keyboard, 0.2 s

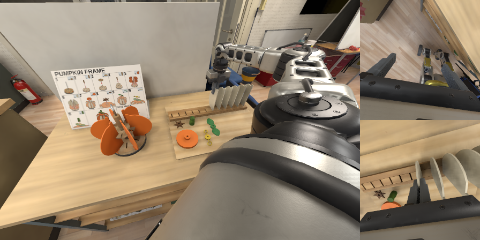R 193 367 593, 0 100 0, 97 0 22, 3. L -345 206 -105, 0 100 0, 67 0 74, 110. Base. Head -48 45. Camera 508, 0 71 71, 100 0 0

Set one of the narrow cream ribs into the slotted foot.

R> a1 r15 x3
